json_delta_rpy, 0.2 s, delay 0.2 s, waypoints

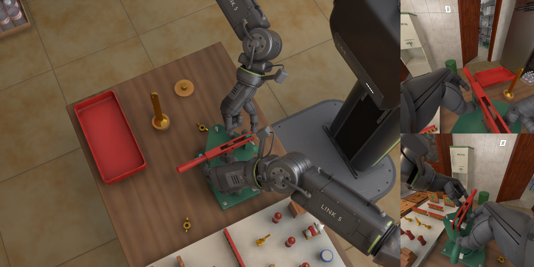R 427 17 207, 0 62 -79, 100 0 0, 20, tips 13 17 105, 13 62 105, 6 37 62, -8 34 55, -18 33 50. L 517 54 207, 0 -62 -79, -100 0 0, 16, tips 13 -20 104, 13 -61 105, 5 -36 63, -8 -34 55, -18 -33 50. Base. Camera 664 347 1148, -14 -36 -92, -90 43 -3

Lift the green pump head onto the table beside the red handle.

{"right": {"position": {"x": -1.1, "y": 7.1, "z": -10.0}, "rotation": {"roll": 0.0, "pitch": -0.1, "yaw": 0.0}, "grip": 0.12, "thumb": {"thumb_x": 0.1, "thumb_y": 7.3, "thumb_z": 0.0}, "index": {"index_x": 0.0, "index_y": -7.3, "index_z": 0.0}, "middle": {"middle_x": 0.0, "middle_y": 0.0, "middle_z": 0.1}, "ring": {"ring_x": -0.2, "ring_y": 0.0, "ring_z": -0.5}, "little": {"little_x": -0.4, "little_y": -0.3, "little_z": -0.4}}, "left": {"position": {"x": -0.8, "y": -6.3, "z": -10.0}, "rotation": {"roll": 0.5, "pitch": 0.0, "yaw": -0.5}, "grip": 0.10, "thumb": {"thumb_x": 0.0, "thumb_y": -5.7, "thumb_z": -0.1}, "index": {"index_x": 0.1, "index_y": 6.6, "index_z": 0.0}, "middle": {"middle_x": 0.0, "middle_y": -0.1, "middle_z": -0.9}, "ring": {"ring_x": -0.1, "ring_y": -0.2, "ring_z": -0.5}, "little": {"little_x": 0.2, "little_y": -0.1, "little_z": 0.0}}, "base": {"forward": -0.1, "left": -0.1, "turn_left": 0.0}}
